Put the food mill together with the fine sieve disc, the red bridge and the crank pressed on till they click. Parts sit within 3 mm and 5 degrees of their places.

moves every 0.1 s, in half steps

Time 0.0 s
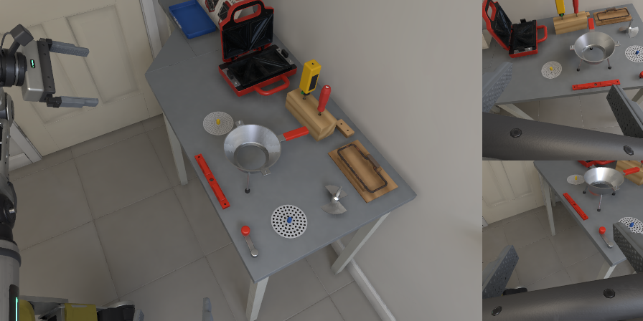C556 R475672287496543590598484512110e469705194 L424642398575552541526533409110e353674402

hold
B504500502
B513500507
B526500514
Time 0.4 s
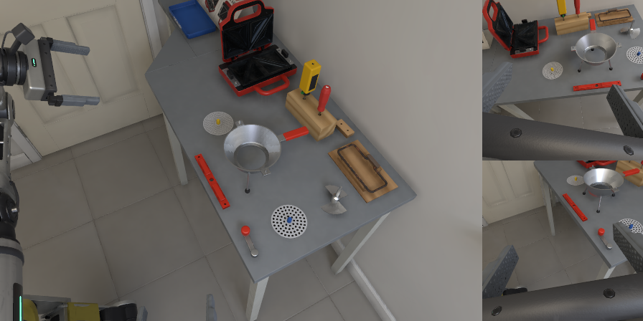C556 R477672289495543590598484514110e472705195 L425642399575552542527533410110e354674402

B538501521
R503502503 L503502503 B549501527
B556502531
B561502533
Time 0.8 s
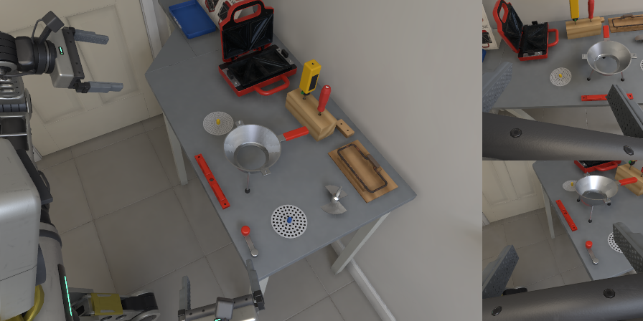C556 R496672305487543589596484522110e497705209 L436642410571552548535533412110e363674407

B563502535
B563502535
B559502533
B553501529
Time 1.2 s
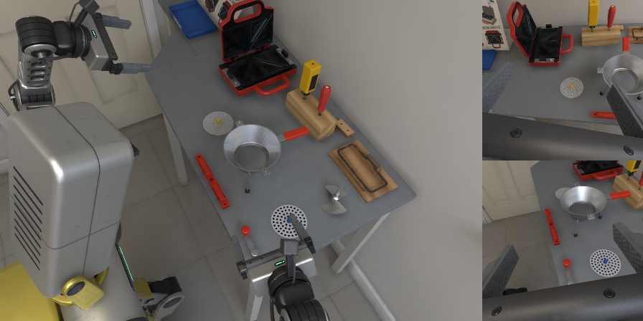C556 R518672327478543587594484532110e528705232 L446642425566552555544533416110e374674414

B544501524
B533501518
B521500512
hold
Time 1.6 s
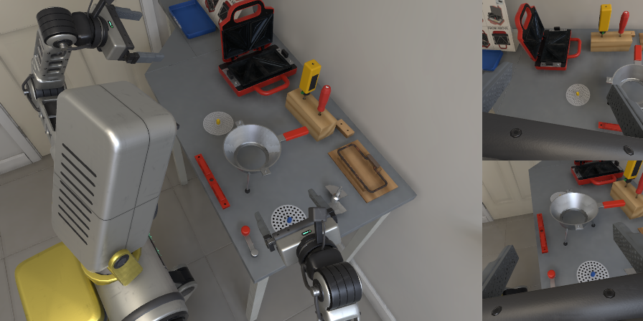C556 R527672338474543586592484536110e544705246 L451643433563552558548533418110e380674419

L499498496
hold
hold
hold
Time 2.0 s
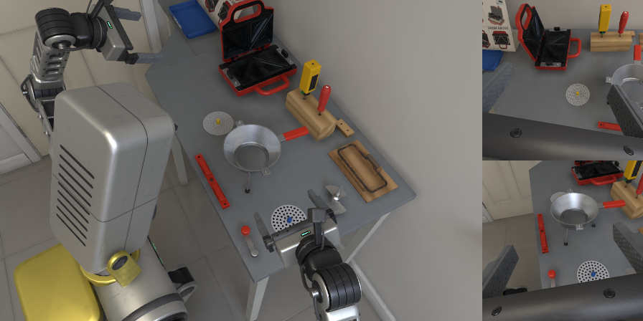C556 R527672337474543586592484536110e544705245 L451642432563552558548533418110e380674418

hold
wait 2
L502502502
L503504505498500500500
L507508508496500499500
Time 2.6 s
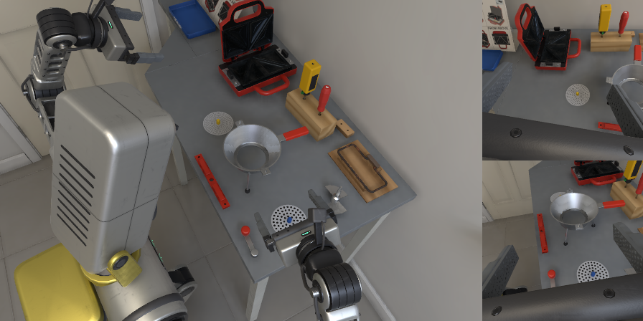C556 R527672337474543586592484536110e545705245 L451643432563552557548533418110e380674418

L510510510494498499500
L513514513492498500500
L517518516492498500500
L518522520490498500500
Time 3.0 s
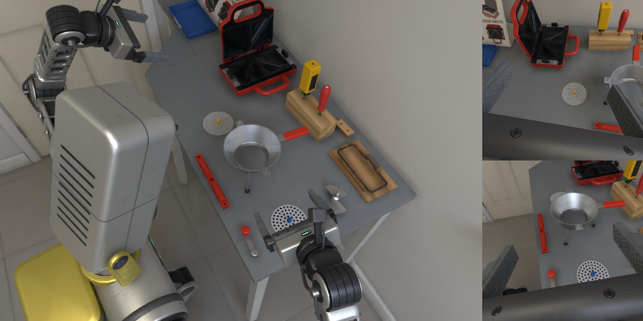C556 R527672337474543586592484536110e545705245 L454646435562555555549528417110e381674419

L521526523488498499500e509512506
L523530524488498499500
L527532525486498499500
L529540527485496501500
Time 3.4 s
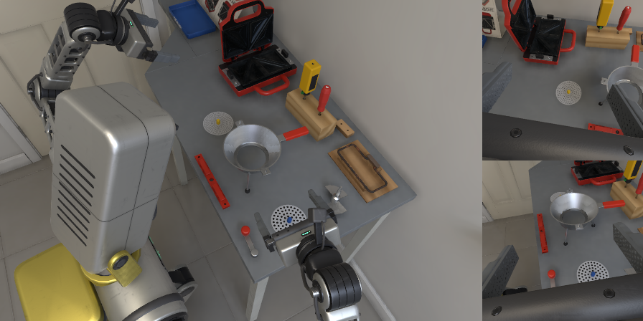C556 R527672337474543586592484536110e545705245 L459652440562560551550520416110e382676419

L531544527485496501500e509514506
L533548528484496500500e511516507
L535550528484496500500e511516507
L535558526485496501500e511514505
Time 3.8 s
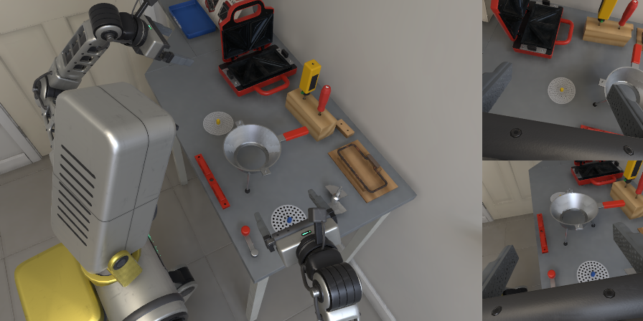C556 R527672337474543586592484536110e545705246 L466662446560567545553510416110e384679420

L535560526485496501500e511514505
L536564524485496503500e511510505
L536566522485496505500e517512508
L535570518487496505500e519516508
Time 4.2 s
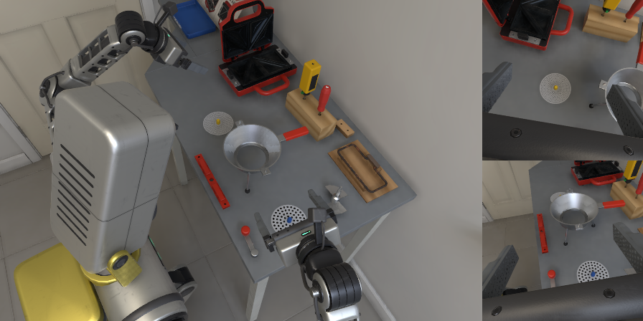C556 R527672337474543586592484536110e545705245 L474676452557573539555501417110e387681422

L535572516489496506500e513512505
L533572516489496506500e515508505
L530572513489496506500e513510505
L528574510490496508500e515510505
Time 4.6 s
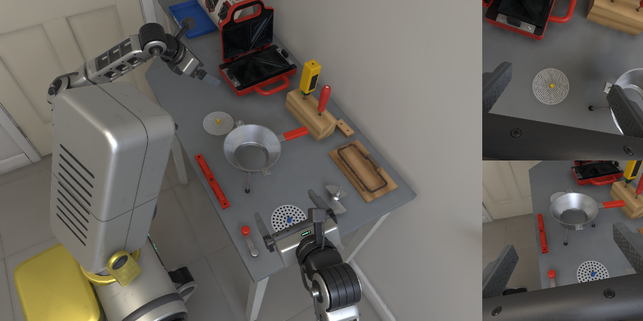C556 R527672337474543586592484536110e545705245 L481692455552578534558497418110e390683423

L525570508492496508500e515506505
L521568505494498507500e513502505
L520566504494498507500e511502505
L515562505494498507500e513500505
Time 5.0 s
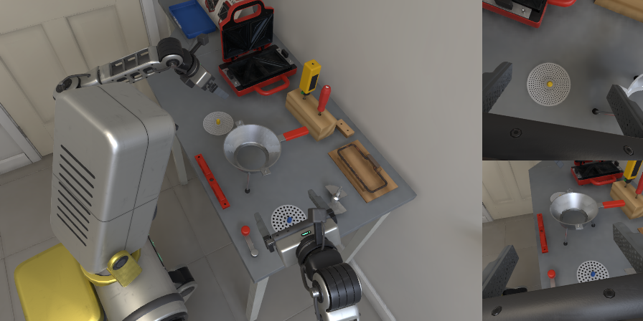C556 R527672337474543586592484536110e545705245 L486707456547583530560496420110e394685424

L514558503496498507500e511500505
L510554502498498508500e511500505
L508548502498498508500e511498505
L506544501499498506500e510502502
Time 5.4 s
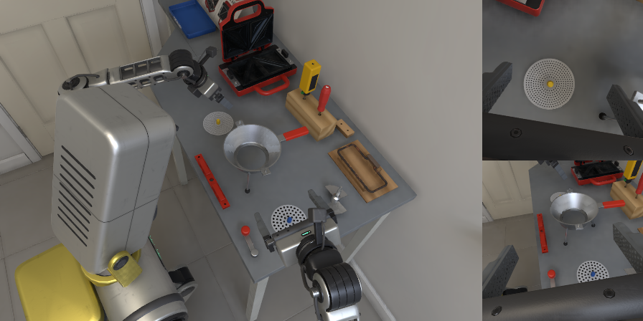C556 R527672337474543586592484536110e545705246 L489719457541586529561497421110e397684425

L504538501499498506500e508502502
L502534500499500504500e506500501
L502526500499500504500e504502501
L500520500e504502501
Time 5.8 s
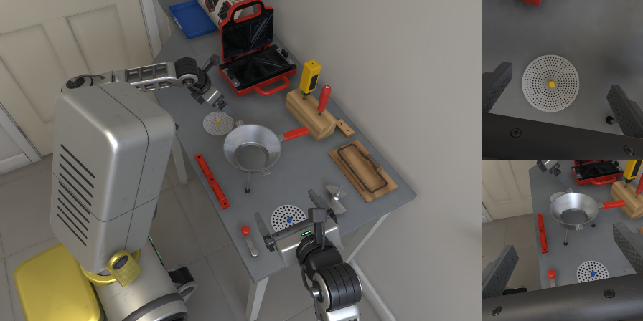C556 R527672337474543586592484536110e545705245 L489726457538588529562499421110e398685425

L500514500502500502500e502500500
L500508502502500502500e502498500
hold
hold
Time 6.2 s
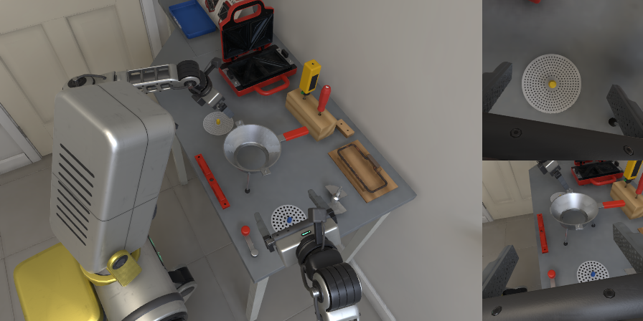C556 R527672337474543586592484536110e544705245 L489728457537588529562500421110e399685426

hold
L496518501500500500460
L493538505500500500460
L490558506500500500460
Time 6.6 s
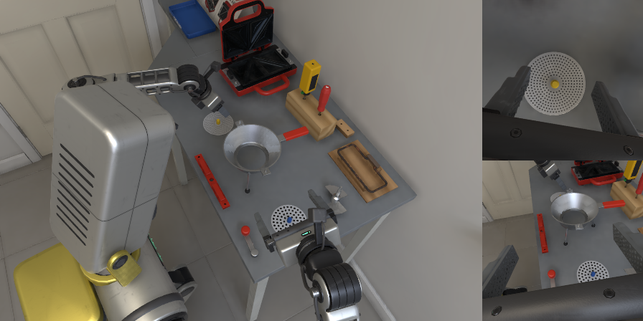C556 R527672337474543586592484536110e544705245 L488734458537588529562500421061e398685425

L493568505500500500467
L496570501
L500562500
L500546500
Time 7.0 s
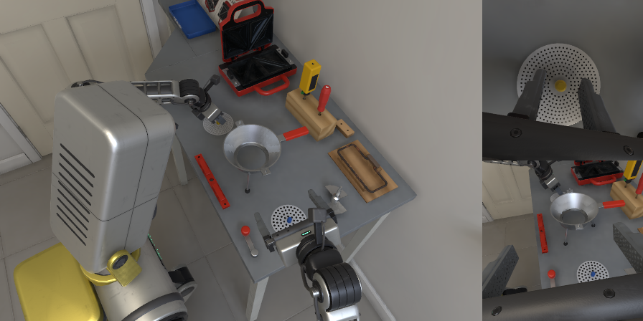C556 R527672337474543586592484536110e544705245 L487748458537588529562500421038e398689425

L500530500
L500514500
hold
hold
hold
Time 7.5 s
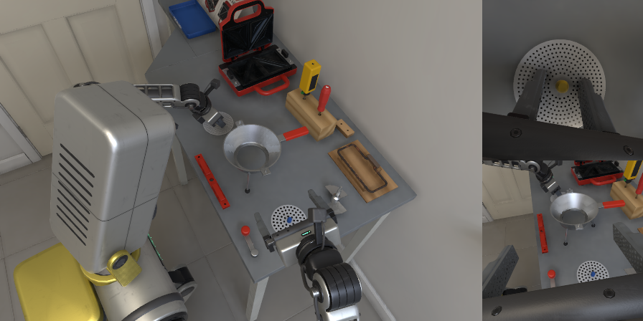C556 R527672337474543586592484536110e544705245 L487751458537588529562500421038e398690424

L500500500500500500462
hold
hold
hold
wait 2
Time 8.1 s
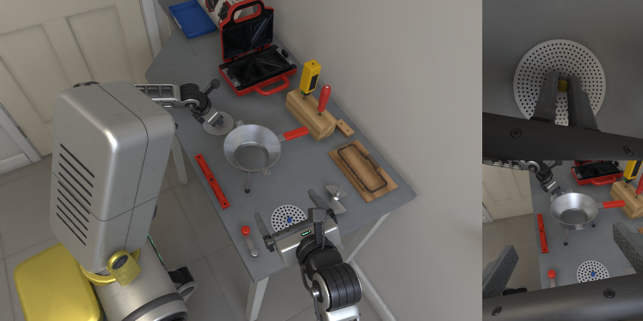C556 R527672337474543586592484536110e544705245 L487751458537588529562500421013e398690424

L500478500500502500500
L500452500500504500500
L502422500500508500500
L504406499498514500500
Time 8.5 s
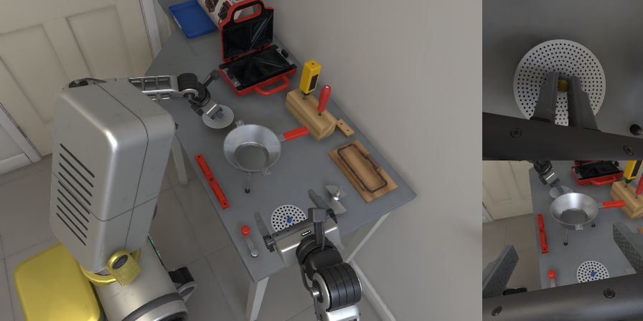C556 R527672337474543586592484536110e544705245 L488739458538588527558500419013e397687425

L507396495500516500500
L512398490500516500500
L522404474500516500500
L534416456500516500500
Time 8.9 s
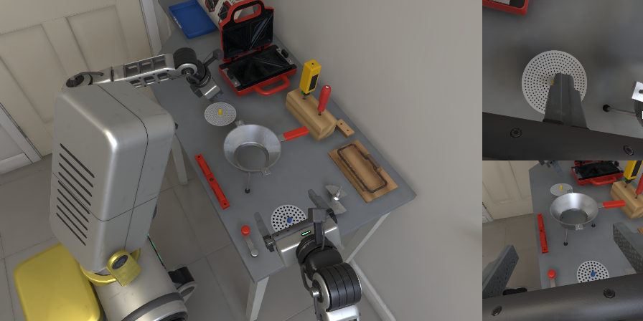C556 R527672337474543586592484536110e544705245 L491717454541588522548500412000e399683426

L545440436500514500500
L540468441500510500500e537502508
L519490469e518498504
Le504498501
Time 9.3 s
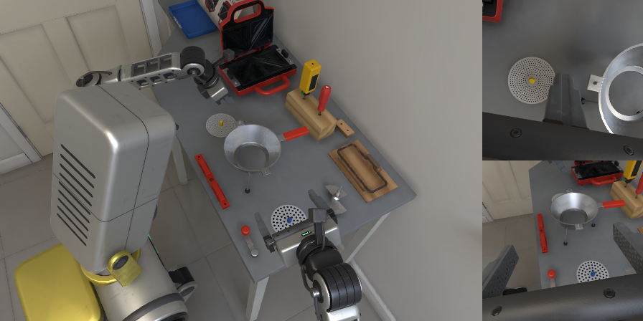C556 R527672337474543586592484536110e545705245 L497711445542588520542500409000e405684427

hold
hold
L494522507500496500538
L488546518500492500500
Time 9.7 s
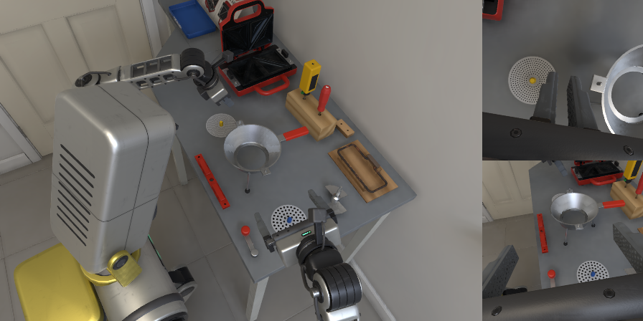C556 R527672337474543586592484536110e544705245 L497714446542588521544500410028e405684427

L481570529500488500500
L477586538500484500500
L475596538500480500500
L476598534500480500500
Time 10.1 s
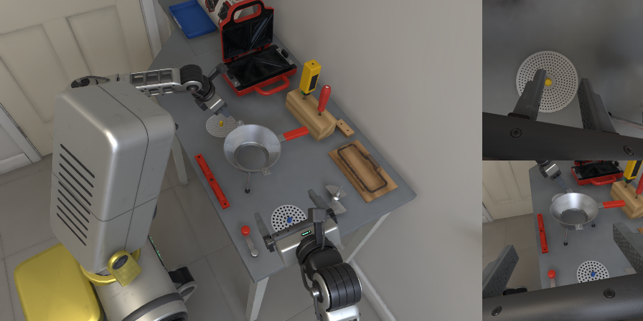C556 R527672337474543586592484536110e544705245 L492733454539588526555500416038e400686426

L485592523500482500500
L491584512500486500500
L497564503
L500542500
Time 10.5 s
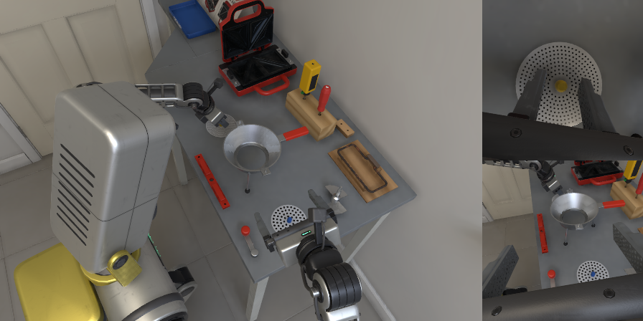C556 R527672337474543586592484536110e544705245 L490749456537588529561500421038e400691425

L500522500
hold
hold
hold
L500498500500500500462
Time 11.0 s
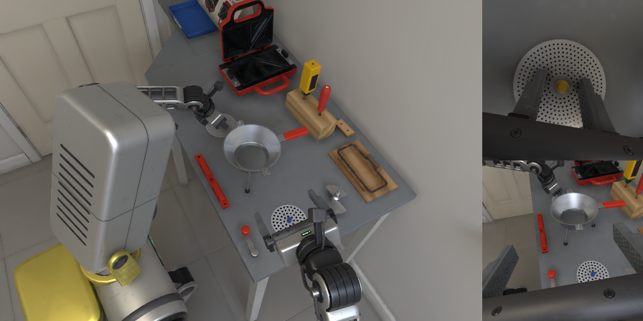C556 R527672337474543586592484536110e544705245 L490751456537588529561500421038e400691425

hold
hold
hold
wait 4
L500478498
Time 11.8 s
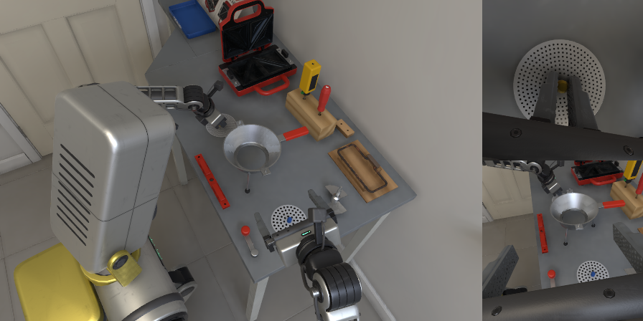C556 R527672337474543586592484536110e544705245 L490751456537588529561500421013e400691425

L500452498500504500500
L498424498500510500500
L495406493500514500500
L492396488500516500500
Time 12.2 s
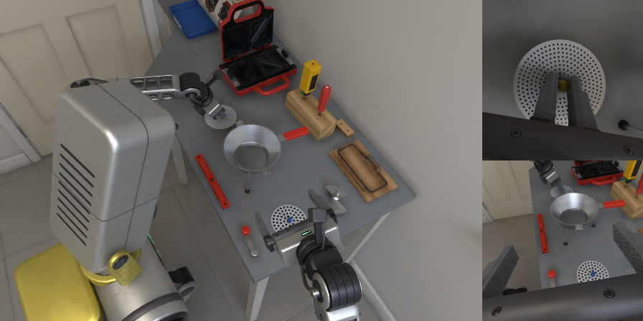C556 R527672337474543586592484536110e544705245 L490736455539588527556500417013e398687425

L492398480500518500500
L495402466500518500500
L503410449500516500500
L517430432500516500500
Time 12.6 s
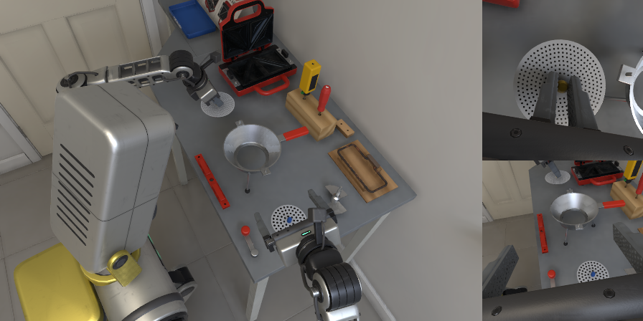C556 R527672337474543586592484536110e544705245 L489715448542588522545500411013e396682425

L535452418500514500500
L548476412500512500500e553512512
L558494415500512500500e563514512
L565510418498510500500
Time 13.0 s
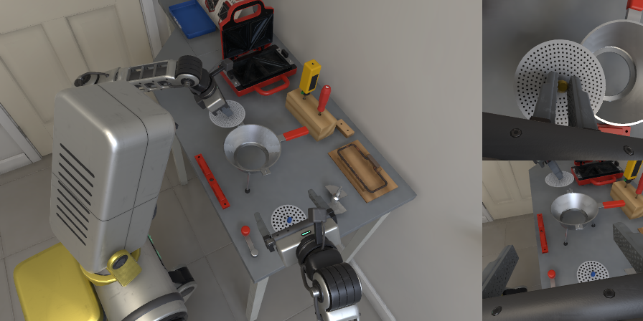C556 R527672337474543586592484536110e544705245 L498708430544588518536501407013e406684427

L568520423498508500500
L565528430
L556532441500504498500
L540532460500504498500
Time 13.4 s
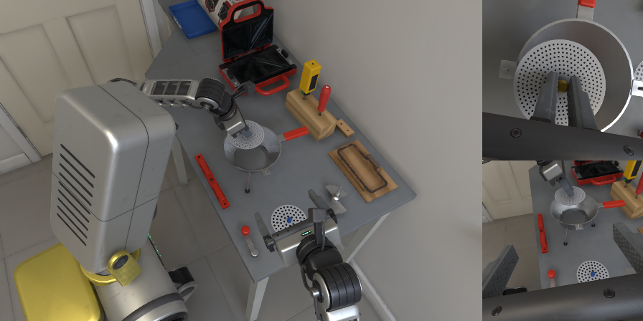C556 R527672337474543586592484536110e544705245 L512714415544588515532500405013e423690427

L524528477
L510518490
hold
hold
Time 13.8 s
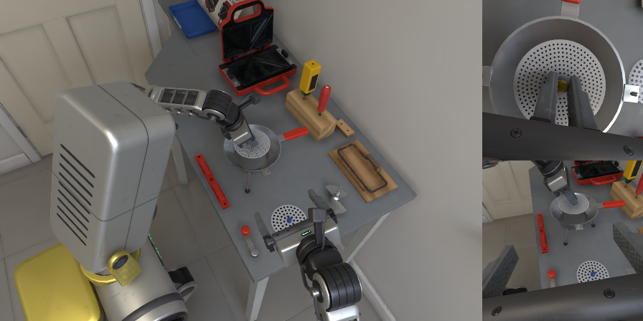C556 R527672337474543586592484536110e544705245 L515718412545588515531500405013e426692427

L500498500
L500502500
L502516500
L500532500
L500542498
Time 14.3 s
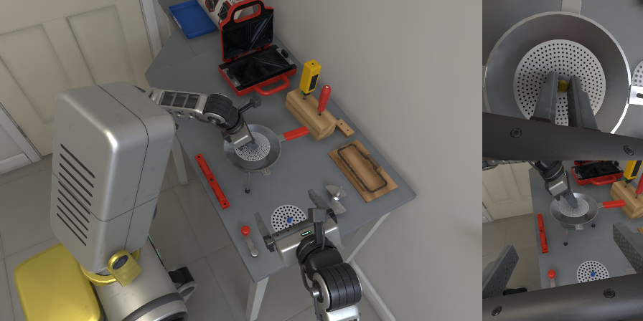C556 R527672337474543586592484536110e544705245 L515723412545588515531500405013e425693426

L500546498
L500546500
L500544502
L500538500
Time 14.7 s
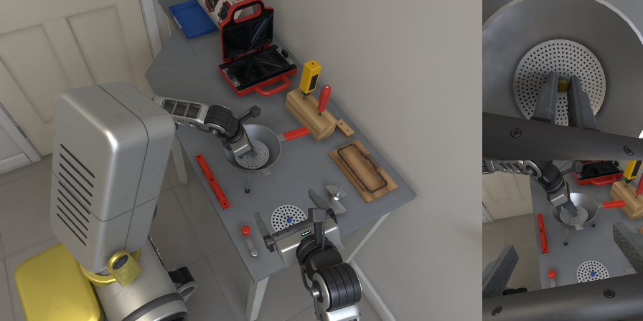C556 R527672337474543586592484536110e544705245 L515733412545588515531500405013e423697426

L500528500
L500514500
hold
hold
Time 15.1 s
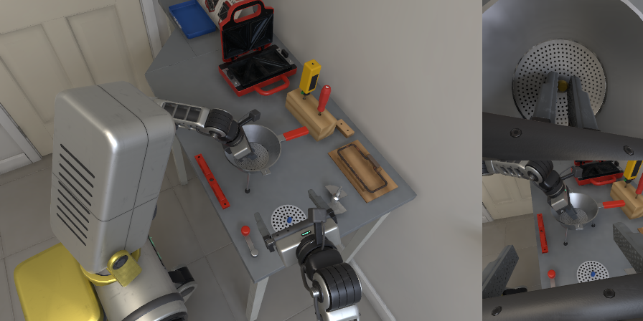C556 R527672337474543586592484536110e544705245 L515735412545588515531500405013e423698425

L500500500500500500525
hold
hold
hold
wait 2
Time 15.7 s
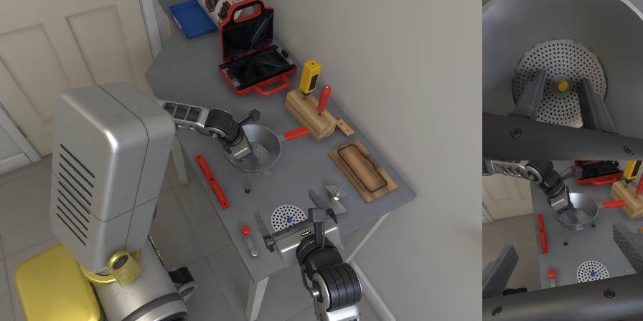C556 R527672337474543586592484536110e544705245 L515735412545588515531500405038e423698425

L500476500
L500450498500500500503
L505430495496502501500
L515426489489506502500
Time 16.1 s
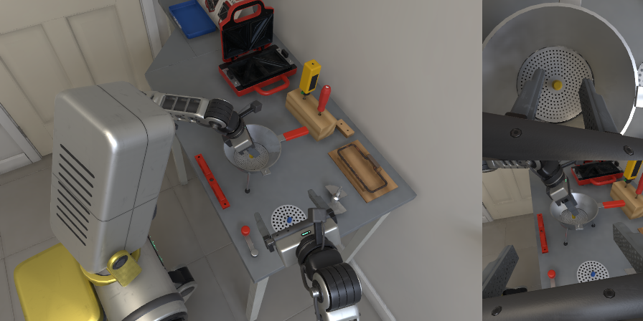C556 R527672337474543586592484536110e544705245 L516724411545588512530498405041e425695426

L543440475483512502500
L573462457479516502500
L591480449480516500500
L596490447482516500500
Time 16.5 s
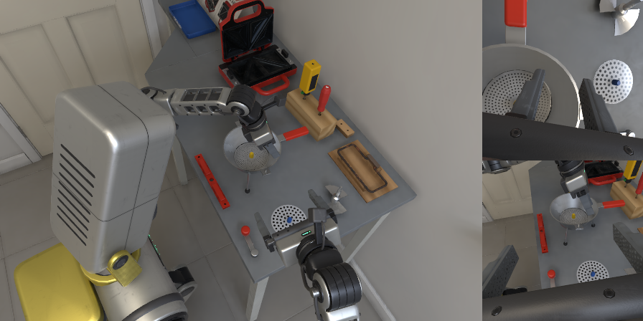C556 R527672337474543586592484536110e544705245 L532716402545589494520484403041e440694423

L597496450486514497500
L599500452491512496500
L598508454497512495500
L598512456502512492500
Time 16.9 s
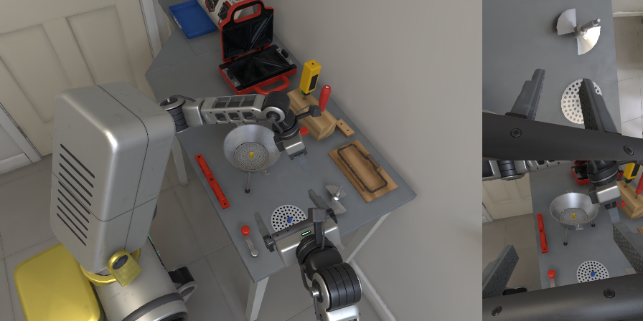C556 R527672337474543586592484536110e544705245 L553717391545588484509478403041e459693414

L597516458506512491500
L597520462512512490500
L591522467519510490500
L582526471523508489500
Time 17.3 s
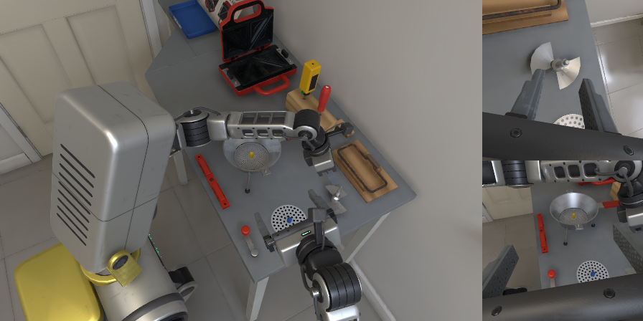C556 R527672337474543586592484536110e544705245 L573721383549586488500487401041e475690401

L562524481525506489500
L541520489522504493500
L521510497513502495500
hold
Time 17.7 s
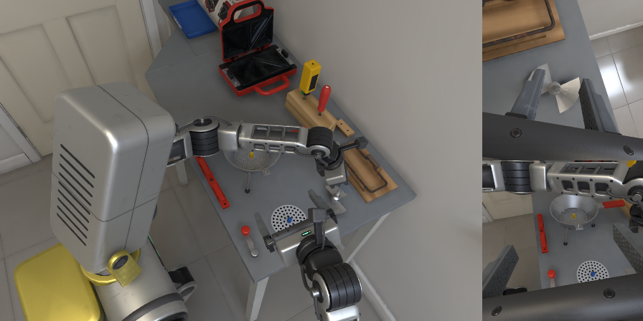C556 R527672337474543586592484536110e544705245 L581725381553585498496500400041e481688393

L502502502502500498500
L500502502
L500504500
L500522502
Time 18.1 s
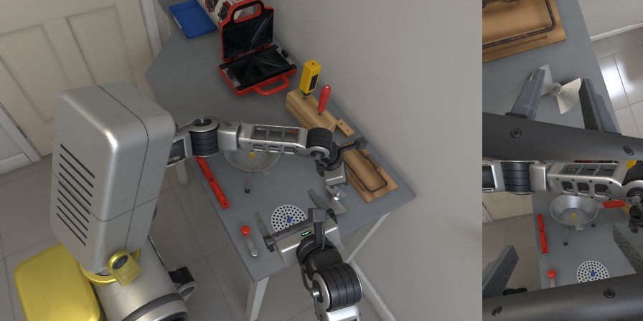C556 R527672337474543586592484536110e544705245 L581725381553585498496500400041e481689393

L502542502
L502560500
L500568500
L500556500
